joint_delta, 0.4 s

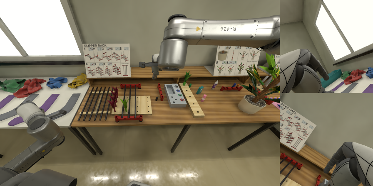R joints 102 42 -76 110 -126 75 -93, 598 55 414, 27 11 -96, 94 19 28, 14, tips 15 29 134, 17 72 136, 7 47 80, -11 43 71. L joints -29 50 1 130 -38 -89 97, 353 639 260, 34 64 -69, -15 -68 -72, 14, tips 15 -29 134, 17 -72 135, 7 -47 80, -11 -44 71. Torso joints 749. Base. Camera 134 23 713, 71 16 -69, 22 -98 0

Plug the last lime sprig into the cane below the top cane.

R499503500501500498499499t500500500i500500500m500499500r500500500 L502500498501498497498499t500500500i500500500m500500500r500501500 B478566514
